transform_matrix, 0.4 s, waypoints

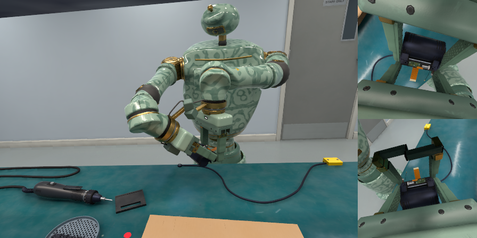R 618 -113 120, -38 67 -64, 87 50 1, 72. L 603 -89 110, 2 -5 -100, -86 -51 0, 68. Camera 1141 -128 392, -94 -9 -31, -8 100 -6
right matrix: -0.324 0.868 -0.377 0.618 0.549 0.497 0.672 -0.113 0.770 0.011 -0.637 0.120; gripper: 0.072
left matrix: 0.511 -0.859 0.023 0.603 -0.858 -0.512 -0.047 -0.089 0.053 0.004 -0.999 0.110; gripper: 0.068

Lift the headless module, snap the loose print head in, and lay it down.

right matrix: -0.326 0.866 -0.380 0.616 0.554 0.501 0.665 -0.111 0.766 0.006 -0.643 0.114; gripper: 0.062
left matrix: 0.507 -0.861 0.031 0.602 -0.859 -0.508 -0.063 -0.087 0.070 0.006 -0.998 0.100; gripper: 0.058
